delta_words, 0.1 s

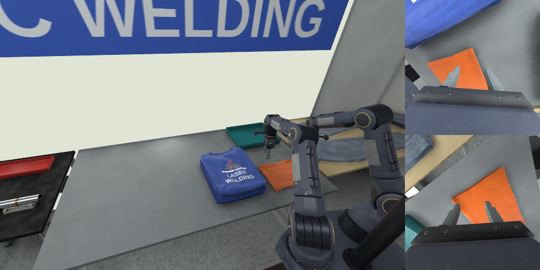R 638 708 906, -2 100 -3, -17 -3 -99, 59. L 417 707 903, 3 99 -12, 17 11 98, 59. Base. Camera 1614, 2 54 84, 100 -3 0

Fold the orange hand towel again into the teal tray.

R up 1 near 19 tipaway 3 cw 10 L right 10 away 2 tipaway 1 cw 9 tipright 1 B500500500
